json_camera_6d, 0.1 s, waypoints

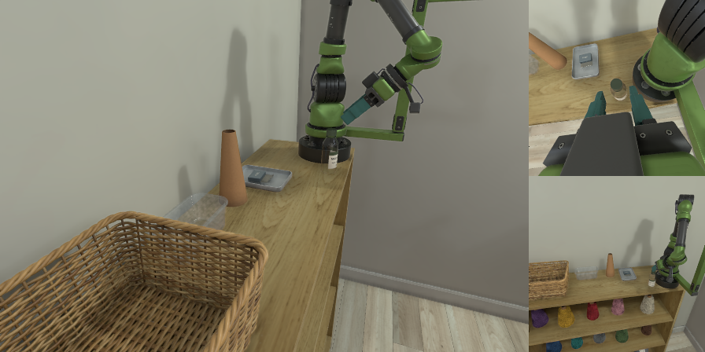R 224 -160 792, -65 54 53, 35 -40 85, 44. Camera 357, -1 -91 -42
{"arm": {"position": [0.224, -0.160, 0.792], "rotation": [-0.672, -0.737, -0.069, 0.352, -0.400, 0.846], "gripper": 0.044}}

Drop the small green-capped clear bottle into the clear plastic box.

{"arm": {"position": [0.199, -0.139, 0.811], "rotation": [-0.673, -0.737, -0.068, 0.352, -0.400, 0.846], "gripper": 0.039}}
